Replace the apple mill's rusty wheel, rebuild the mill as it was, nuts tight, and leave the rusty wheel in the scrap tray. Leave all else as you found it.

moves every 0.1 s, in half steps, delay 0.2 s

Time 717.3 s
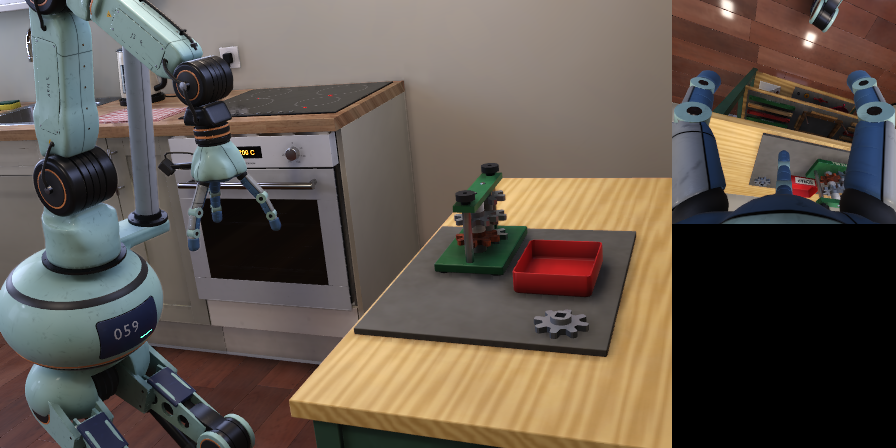C518 R442604570500600500561500579142t500418647i571541647m429541647e380496611

hold
B503502500
B511505500
B522511500
B533516500
B542521500
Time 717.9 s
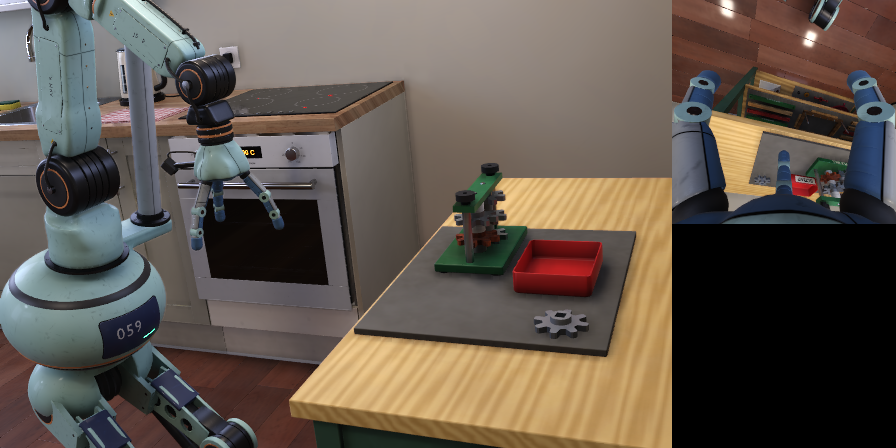C518 R445604570500600500561500579142t500418647i571541647m429541647e382496610

B549524499
B555527499
B557528500
B559529500
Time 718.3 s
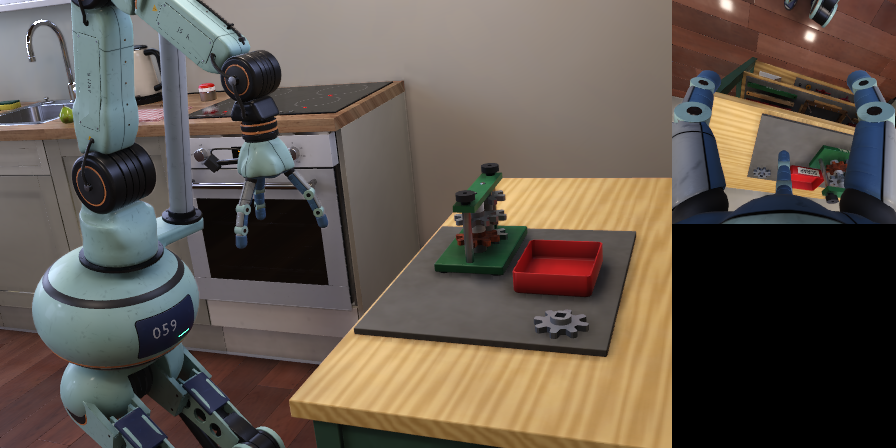C518 R466604565500600500561500579142t500418647i571541647m429541647e401496607

B557528500
B554527499
B547524499
B540520500
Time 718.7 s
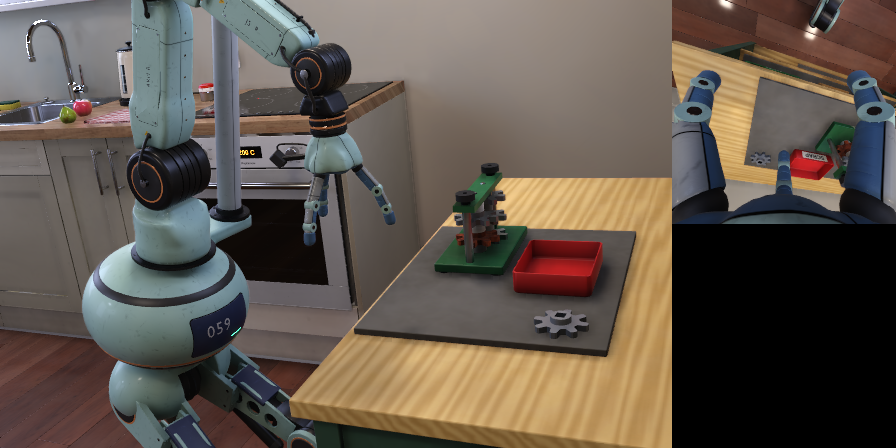C518 R494604560500600500561500579142t500418647i571541647m429541647e428496601

B531515500
B521510500
B510505500
hold
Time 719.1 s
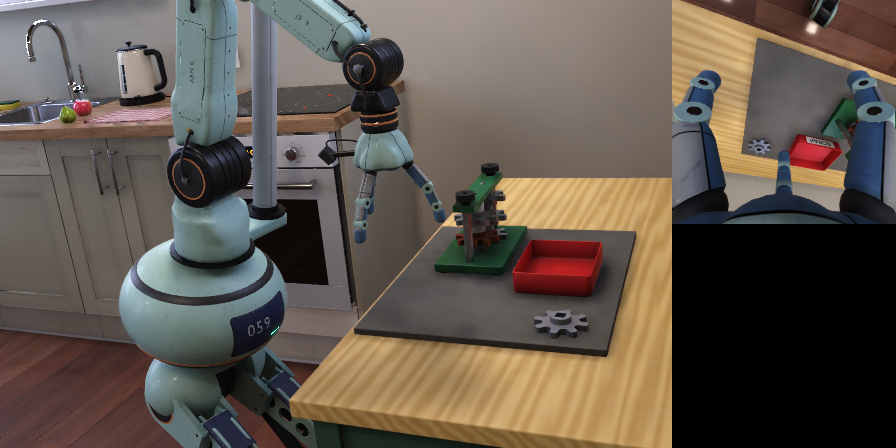C518 R512604556499600500562500579142t500418647i571541647m429541647e448496597

hold
hold
hold
hold
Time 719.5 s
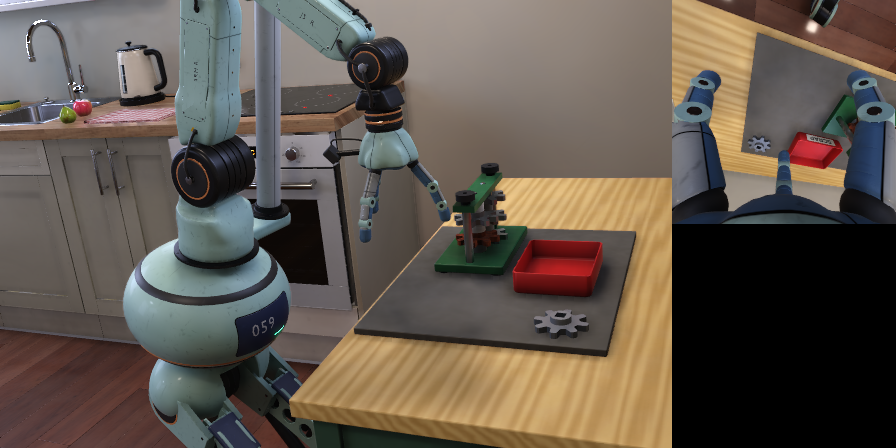C518 R513604556500600500561500579142t500418647i571541647m429541647e451496596

hold
R506498506500520500500t500502500i498499500m502499500
R514496514500546500500t500512500i490494500m510494500
R522494524500572500500i490494500m510494500
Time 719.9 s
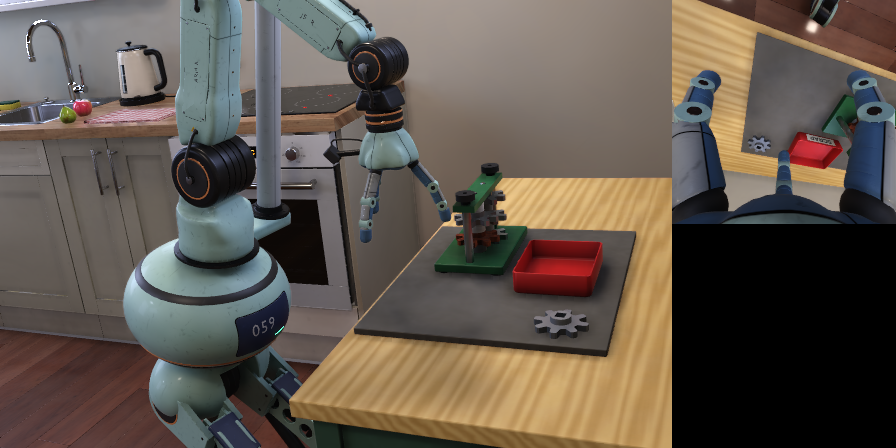C518 R513604556500600500563500578142t500418647i571541647m429541647e451496596

R528492530501592498500t500510499i491495499m509495499
R531492533501602498500t500507499i491495499m509495499
R531492533500604500500t500506500i490495500m510495500
R531492533502604501500t500505500i489494500m511494500
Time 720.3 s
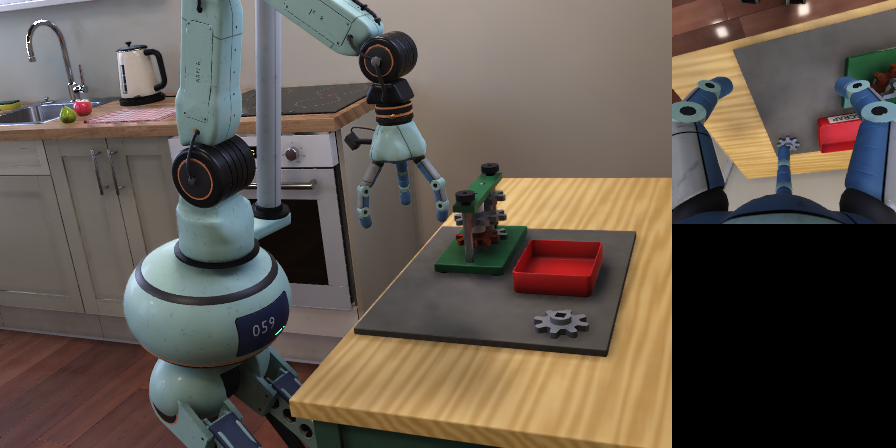C518 R518603561500600500595500531120t500432646i559534647m441534647e451496596

R531492533503604499500t500506500i489494500m511494500
R531492533501604498500t500507500i490494500m510494500
R531492533500606500500t500508500i490494500m510494500
R531492533500606500500t500509500i490494500m510494500
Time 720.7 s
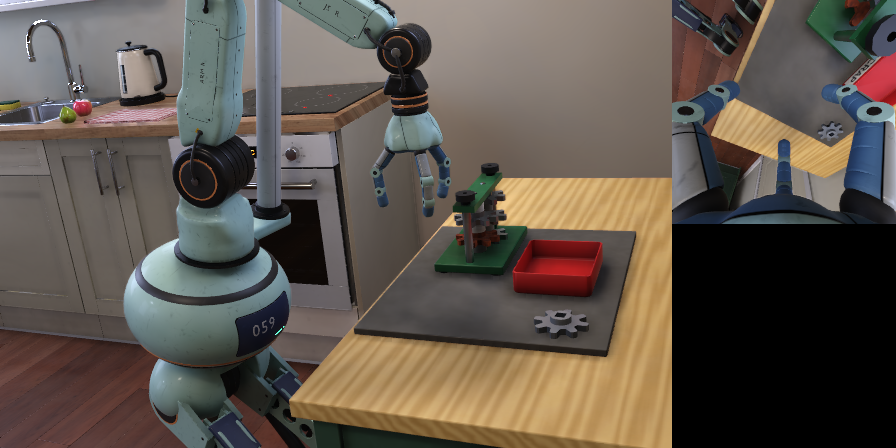C518 R525601568500600500589500455096t500439646i546527647m454527647e454496596

R531492533501604498500t500509500i490494500m510494500
R531492533501604498500t500509500i490494500m510494500
R531492533501604498500t500512500i490494500m510494500
R531494533500606500500t500512500i496497500m504497500
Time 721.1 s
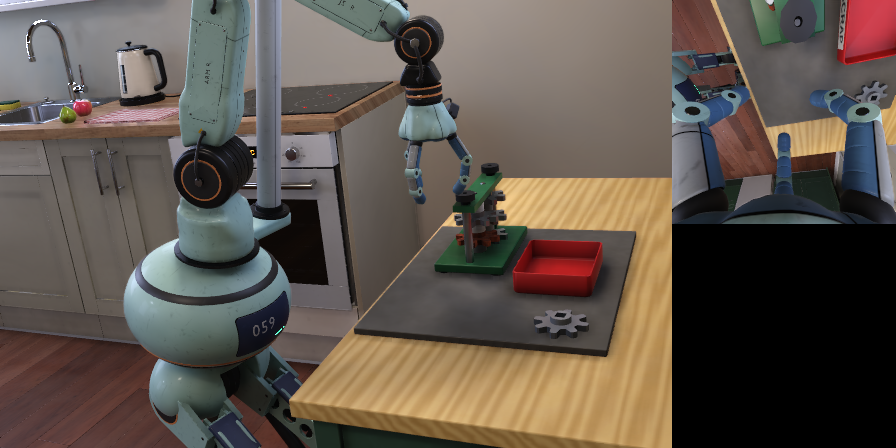C518 R532599575500600500532500405070t500450646i534520647m466520647e457497596

R531496533502606501500t500512500i496498500m504498500
R531498533503606499500t500505500i499499500m501499500
R531500533501604498500t500507498i487493496m513493496
R531504533500602500500t500504500i499499500m501500500
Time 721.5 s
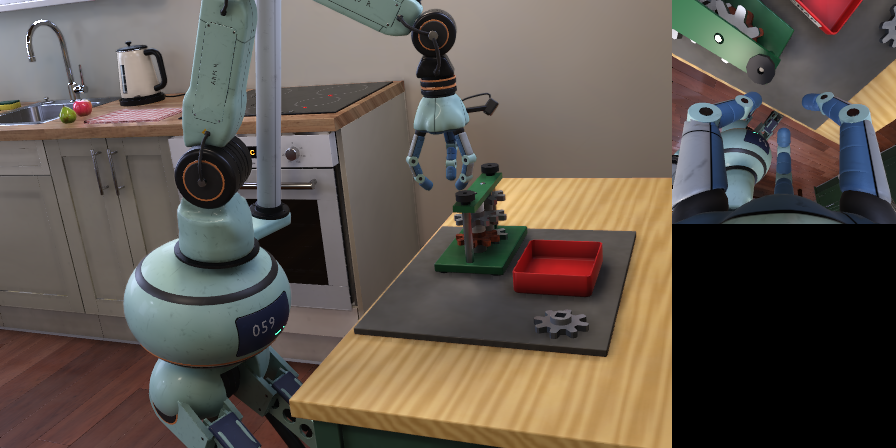C518 R539598582500600500454500411050t500465647i527516647m473516647e461498596

R531506530500600500500t500509498i490494496m510494496
R523514523500576500500t500519494i481489490m519489490
R514516514501548498500t500500501i505503502m495503502
R504512508500524500500
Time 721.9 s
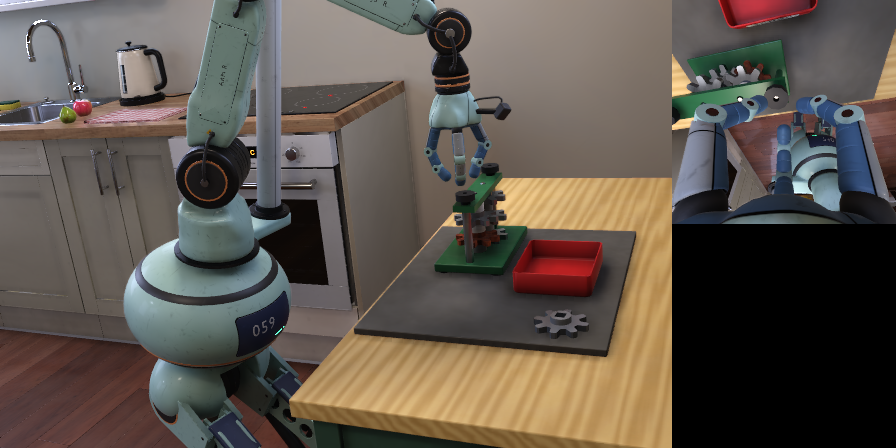C518 R546599589500600500407500464031t500473645i519511644m481511644e466500596

R501504503
Rt500496501
Ri502501500m498501500
R500502500
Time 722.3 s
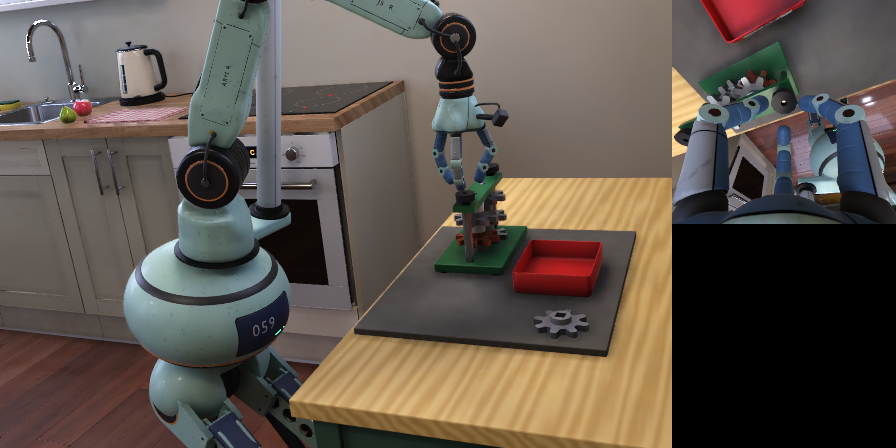C518 R547601591500600500402500479042t500471646i525514647m475514647e469501597

R501514498501504498500
R502528497501508498500
R502532497
R501526498
R500514500
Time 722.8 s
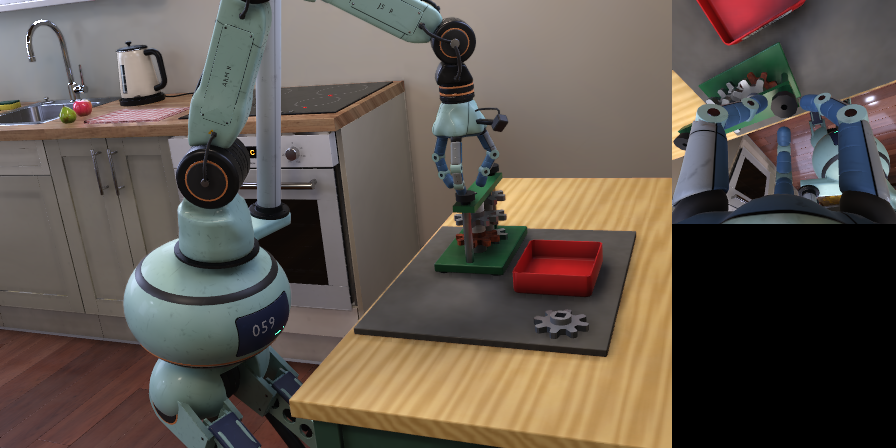C518 R547604590500600500402500482044t500470647i526515647m474515647e470501596

hold
hold
R499500502
Rt500505500i496498500m504497500
R500500500500502500500
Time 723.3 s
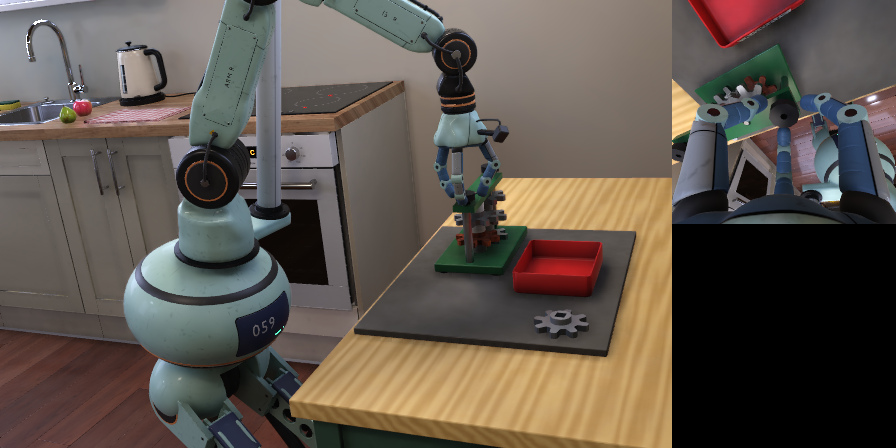C518 R547608590500600500402500483044t500470647i526515647m474515647e471502596

Rt500505500i496498500m504498500
Rt500505500i496498500m505498500
Rt500505500i496498500m505498500
Rt500501500i496497500m501500500
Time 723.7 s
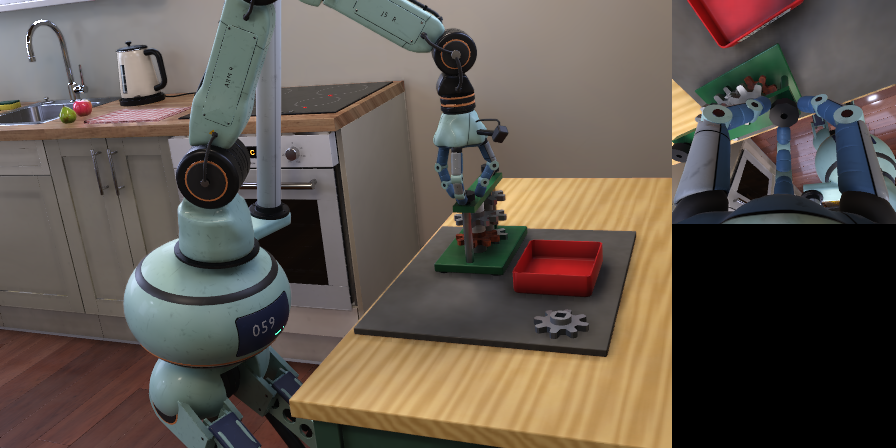C518 R547608590500600500401501484035t500475647i522513647m478513647e471502596

R500500500500492500500t500505498i493496497m507496497
R500502500500452500500t500511495i486492493m514492493
R500502500500406500500m515492493
R500500500500386500500t500511495i487492493m515492493
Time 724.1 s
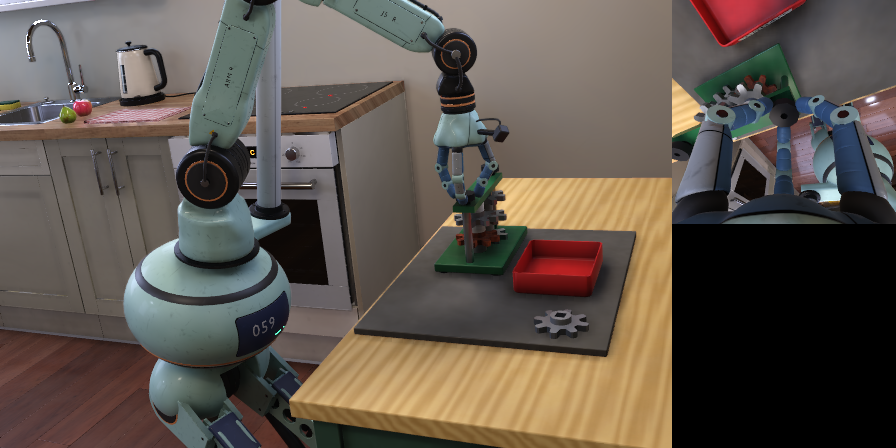C518 R547608590500600500403501477031t500477647i520512647m479512647e471502596

R500500500498380499500t500512495i485491492m517492492
R500500500498380499500t500514494i483490491m519491491
R500498500500382500500i483489491m520490490
R500498500500380500500
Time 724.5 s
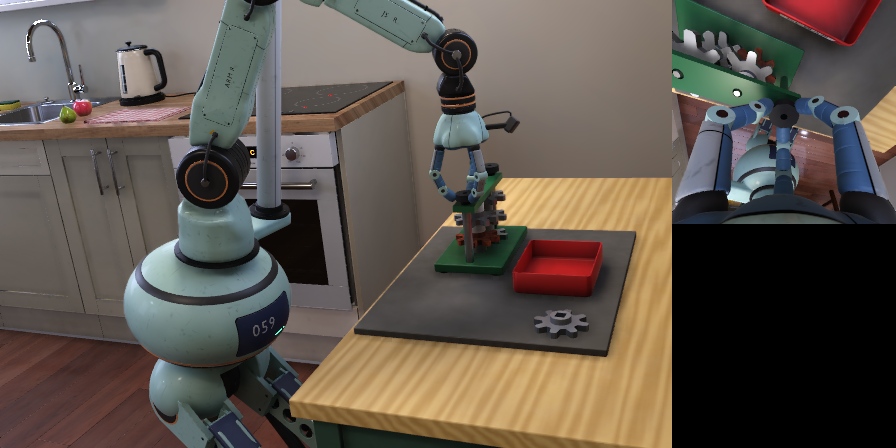C518 R547608590500600500453500412029t500478646i519511646m479511646e471502596

R501498498500380500500m520491490
R501498498500380500500
R501500498500378500500
R501498498499380497500
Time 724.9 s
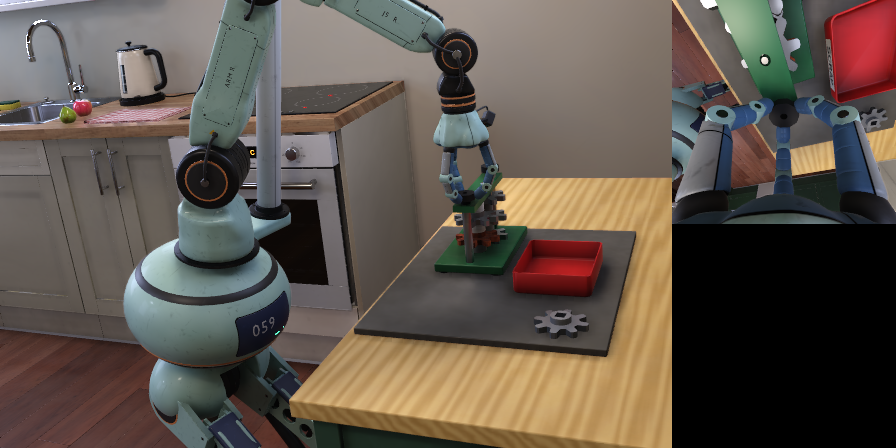C518 R547608590500600500539500408029t500478646i520511646m480511646e472502596

R501498498499382497500
R501498498500380500500
R501498498500380500500
R501498498498380499500i481491490
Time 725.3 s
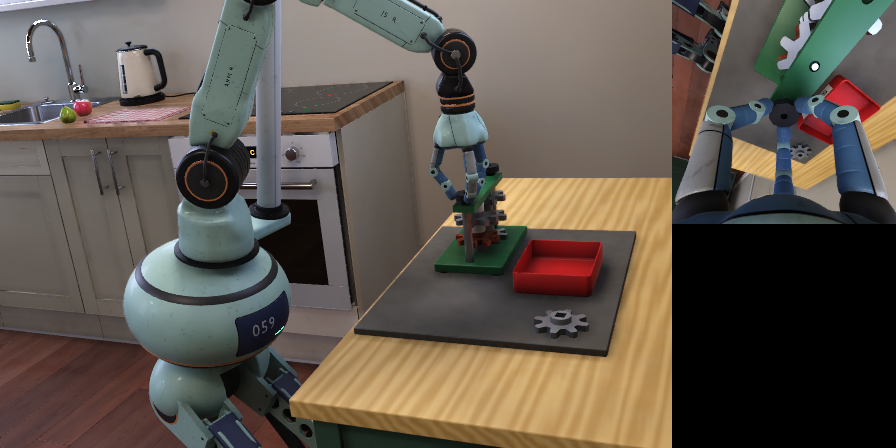C518 R547608590500600500596500473029t500478646i520511646m480511646e471502596

R500498500498380499500
R500498500500380500500
R501498498500380500500
R501498498498382499500
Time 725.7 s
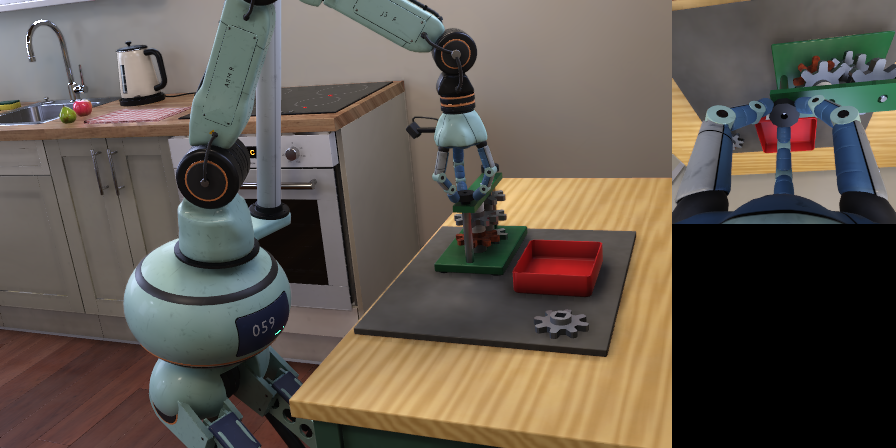C518 R547608590500600500581500559029t500478646i520511646m480511646e471502596

R502498501498380499500
R502498501500380500500
R500498500500380500500
R500498500501382498500
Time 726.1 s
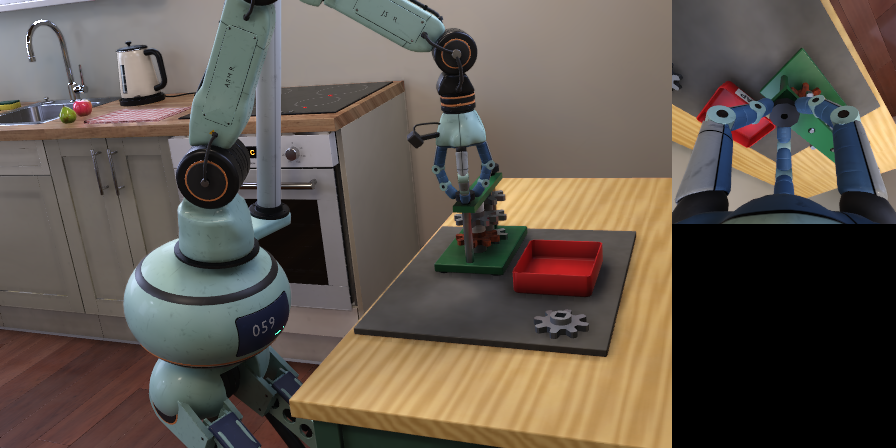C518 R547608590500600500504500600029t500478646i520511646m480511646e471502596

R500498500500380500500
R500498500500380500500
R500498500500388500500
R500498500500430500500
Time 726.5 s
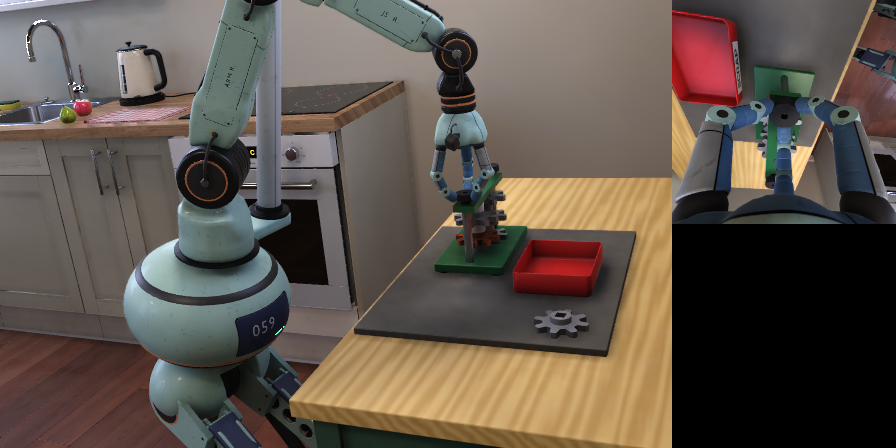C518 R547607590500600500425500566029t500478646i520511646m480511646e471502596

R500498500500472500500
Rt500512495i484492492m516492492
Rt500509496i487493494m513493494
hold
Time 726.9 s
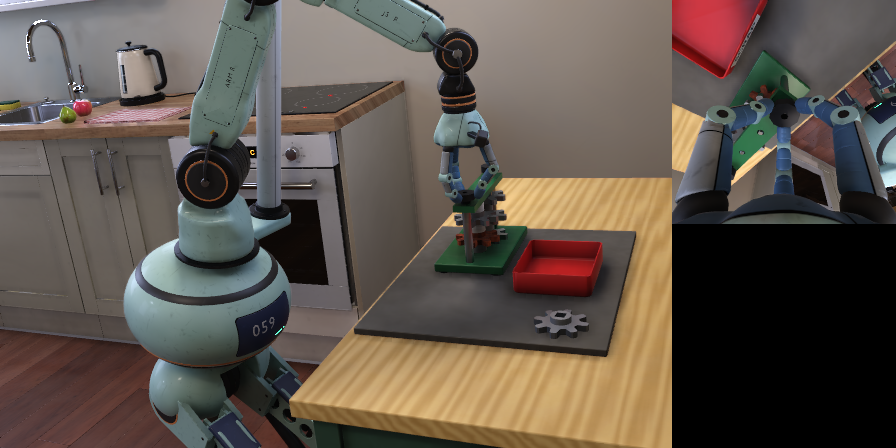C518 R547607590500600500404500528029t500478646i520511646m480511646e472502596

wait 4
Rt500505498i493497497m507497497
R498498499500498500500t500501500i499500500m501500500
Rt500498500i502501500m498501500
R499498502500508500500t500496500i504502500m497502500
R499498502500550500500t500494500i505502500m496503500
R500500500500594500500i504502500m497502500
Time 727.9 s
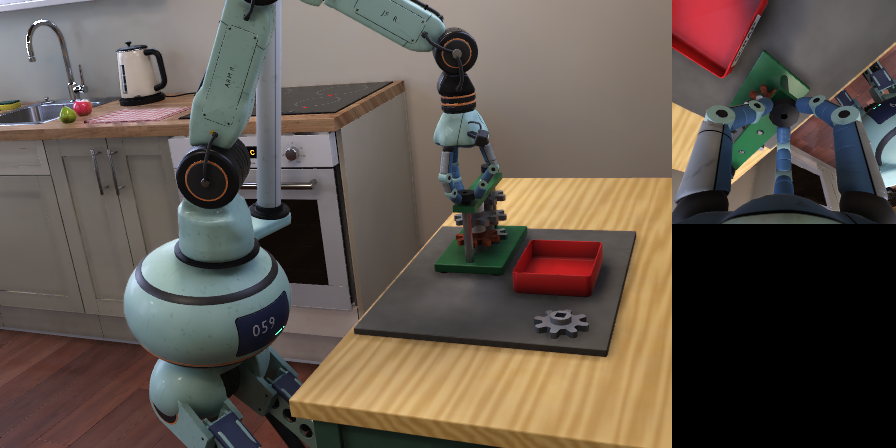C518 R547607590500600500404500528033t500477647i521512647m478512647e471502596

R500500500500616500500i502501500
R500500500500618500500
R500500500500620500500
R500500500500618500500
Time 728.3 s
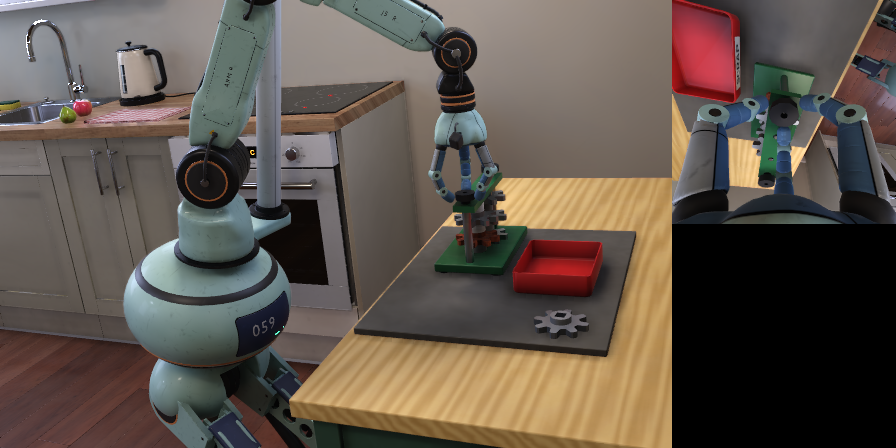C518 R547607590500600500435500576043t500471647i526514647m475514647e471502596

R500500500502620501500
R500500500502620501500
R500502500500620500500
R500500500500618500500
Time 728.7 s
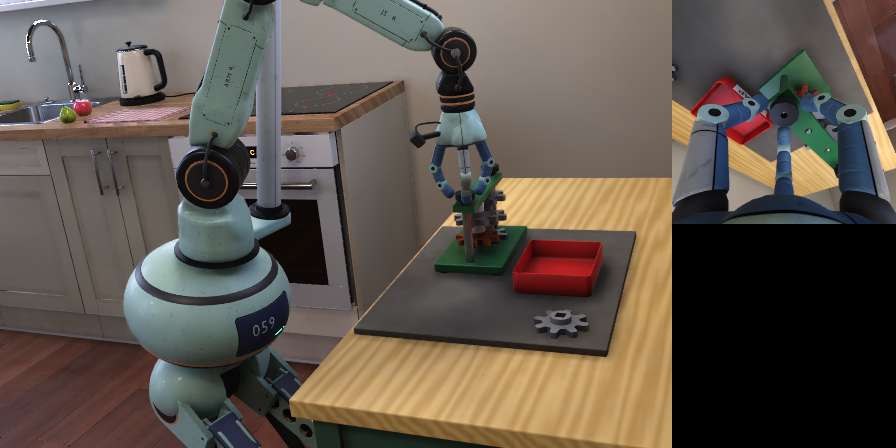C518 R547607590500600500519500598043t500471647i526514647m474515647e471502596

R500500500502618501500
R500500500502620501500
R500500500500622500500
R500500500500620500500
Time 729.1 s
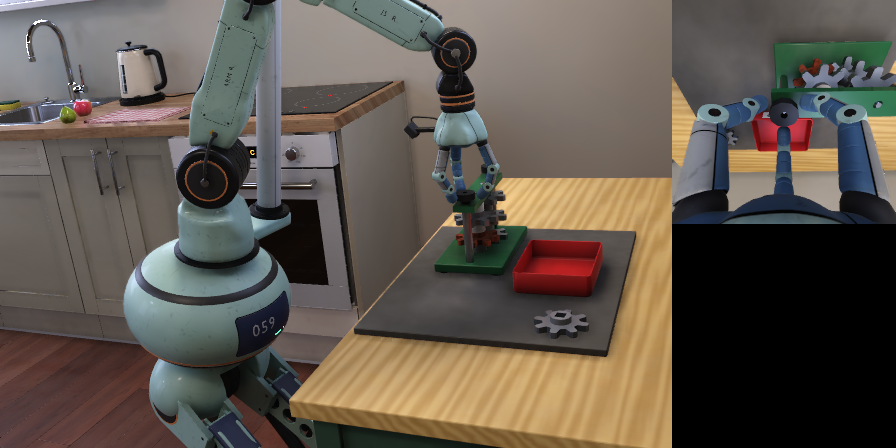C518 R547607590500600500588500547043t500471647i526514647m474515647e471502596

R500500500500620500500
R500500500502620501500
R500500500502618501500
R500500500500620500500
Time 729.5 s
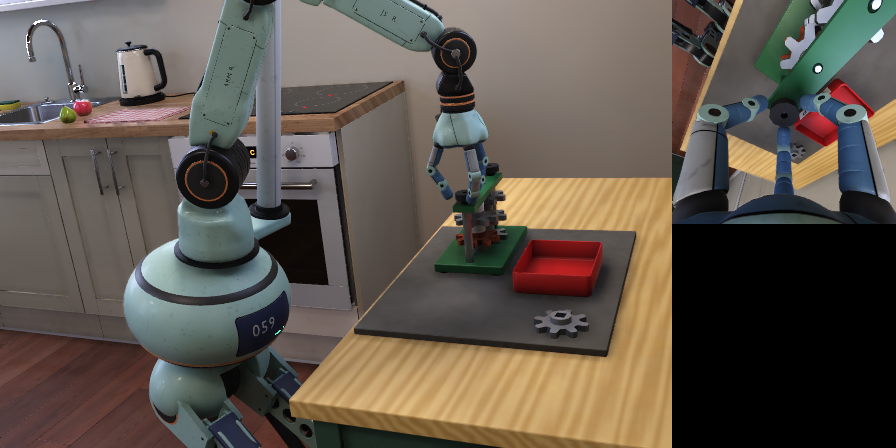C518 R547607590500600500591500459043t500471647i526514647m474515647e471502596

R500500500500622500500
R500500500500622500500
R500500500500620500500
R500500500500620500500
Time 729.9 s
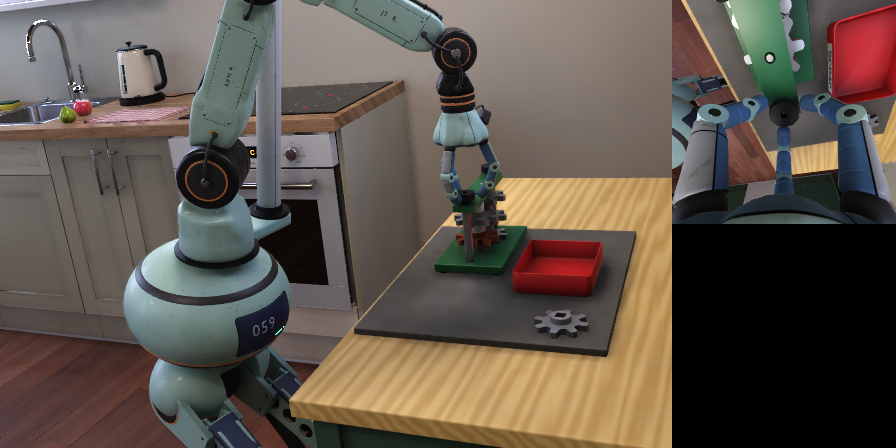C518 R547607590500600500526500403043t500471647i526514647m474515647e471502596

R500500500500620500500
R500500500502620501500
R500500500502620501500
R500500500500610500500
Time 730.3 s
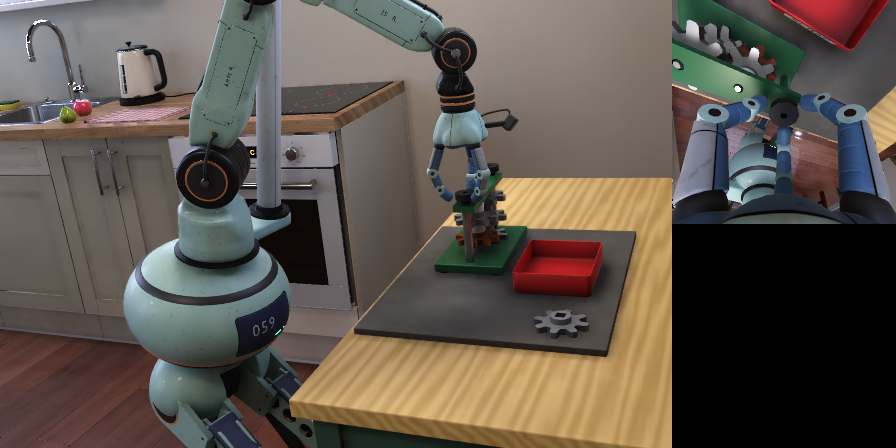C518 R547607590500600500440500420043t500471647i526514647m474515647e471502596

R500500500500570500500
R500500500500526500500
hold
hold
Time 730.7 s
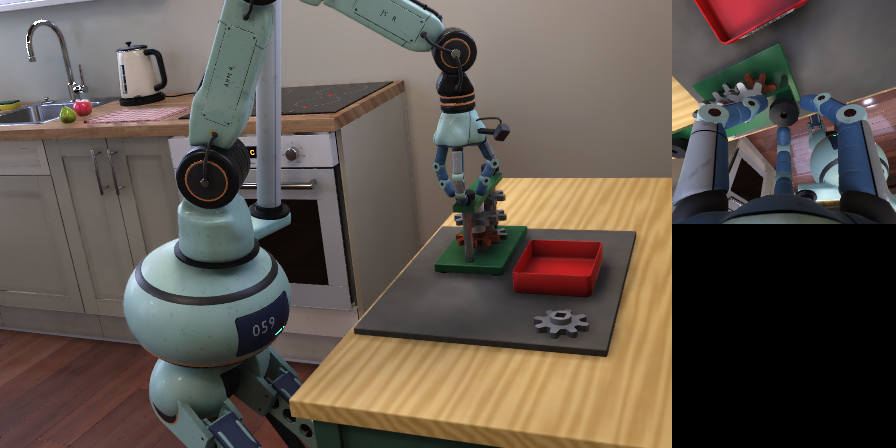C518 R547607590500600500402500481043t500471647i526514647m474515647e471502596

hold
hold
R500502500
hold
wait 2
